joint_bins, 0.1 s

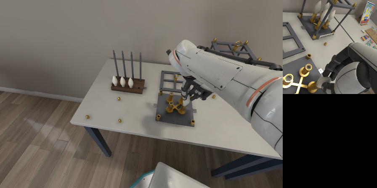R joints -34 -6 117 -57 79 71, 484 162 990, -5 7 -100, 70 -71 -8, 13, tips 22 49 176, 34 82 178, 9 85 178, -14 61 79, -31 60 72. Torso joints 424. Base. Head 27 49. Camera 10 192 1487, 58 29 -76, 45 -89 0

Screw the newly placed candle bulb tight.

129 140 114 125 155 149 0 128 128 128 128 128 128 128 128 128 128 128 128 128 128 128 128 128 128 128 128 128
